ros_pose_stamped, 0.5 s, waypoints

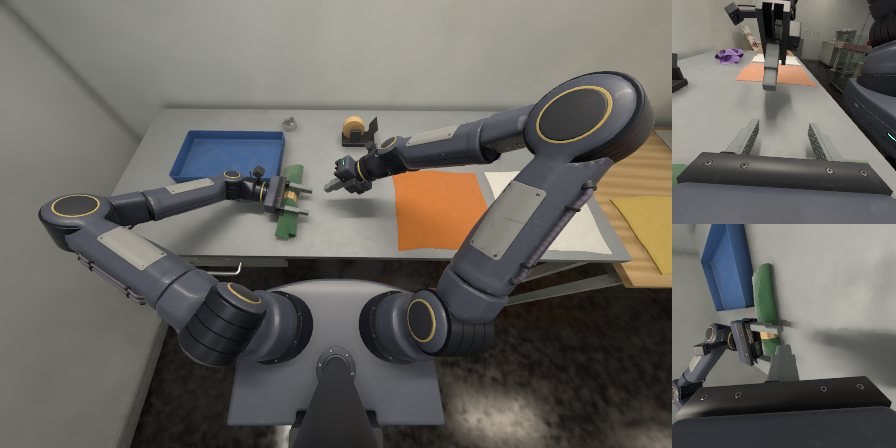R 440 22 934, 7 74 -67, -6 -67 -74, 0. L 418 92 893, -9 -97 -24, -100 9 0, 70. Base. Head 0 63. Camera 36 1 1488, 45 0 -89, 0 -100 0
right_pose: {position: {x: 0.4397, y: 0.0217, z: 0.9339}, orientation: {x: -0.912, y: 0.044, z: -0.019, w: 0.406}}
right_gripper: {position: 0.0000}
left_pose: {position: {x: 0.4181, y: 0.0917, z: 0.8930}, orientation: {x: 0.531, y: -0.583, z: 0.415, w: 0.454}}
left_gripper: {position: 0.0703}
base: {forward: 0.0000, left: 0.0000, turn_left: 0.000}
head: {pan: -0.002, tilt: 1.100}

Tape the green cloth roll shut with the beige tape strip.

right_pose: {position: {x: 0.4398, y: 0.0219, z: 0.9334}, orientation: {x: -0.912, y: 0.044, z: -0.019, w: 0.406}}
left_pose: {position: {x: 0.4163, y: 0.0744, z: 0.8902}, orientation: {x: 0.531, y: -0.583, z: 0.416, w: 0.453}}
base: {forward: 0.0001, left: 0.0000, turn_left: 0.000}
